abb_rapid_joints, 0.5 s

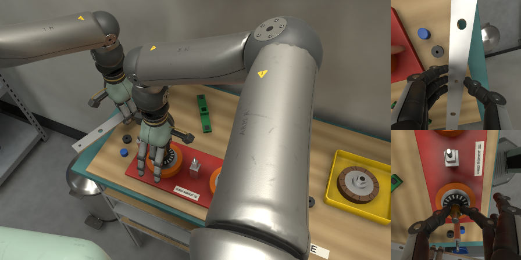R joints 94 12 -119 90 -61 4 3, 520 -46 93, 1 1 -100, -97 25 -1, 17, tips 0 -19 145, 23 78 145, 0 15 146, -23 78 145. L joints 85 4 -116 46 -67 14 11, 652 97 71, -1 0 -100, 58 81 0, 26, tips 0 23 144, 23 -20 146, 0 -21 146, -23 -21 146. Torso joints 892. Base. Camera 80 -229 838, 57 12 -82, 16 -99 -4
T_ROB_R: MoveAbsJ [94.2,11.8,-119.2,89.9,-61.1,3.6,2.7], vmax, fine, tool0;
T_ROB_R: g_MoveTo 17.0;
T_ROB_R: Set_thumb [0.0,-19.3,144.7];
T_ROB_R: Set_index [23.0,78.4,144.9];
T_ROB_R: Set_middle [0.0,15.4,146.1];
T_ROB_R: Set_ring [-23.0,77.7,144.9];
T_ROB_L: MoveAbsJ [84.9,3.8,-115.9,46.1,-67.2,14.1,10.6], vmax, fine, tool0;
T_ROB_L: g_MoveTo 25.7;
T_ROB_L: Set_thumb [0.0,22.9,144.4];
T_ROB_L: Set_index [23.0,-20.4,146.3];
T_ROB_L: Set_middle [0.0,-20.6,146.1];
T_ROB_L: Set_ring [-23.0,-20.6,146.2];
Set_torso [891.7];
Set_base [0.0,0.0,0.0];

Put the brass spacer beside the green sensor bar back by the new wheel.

T_ROB_R: MoveAbsJ [97.0,13.2,-117.4,92.3,-63.3,4.9,4.1], vmax, fine, tool0;
T_ROB_R: g_MoveTo 42.8;
T_ROB_R: Set_thumb [0.0,-30.9,144.8];
T_ROB_R: Set_index [23.0,96.7,133.7];
T_ROB_R: Set_middle [0.0,29.6,146.2];
T_ROB_R: Set_ring [-23.0,97.4,133.5];
T_ROB_L: MoveAbsJ [84.9,3.9,-115.8,46.3,-67.3,14.0,10.7], vmax, fine, tool0;
T_ROB_L: g_MoveTo 11.2;
T_ROB_L: Set_thumb [0.0,-4.6,131.8];
T_ROB_L: Set_index [23.0,-3.5,139.6];
T_ROB_L: Set_middle [0.0,-4.6,140.1];
T_ROB_L: Set_ring [-23.0,-4.9,140.5];
Set_base [0.1,0.1,0.0];
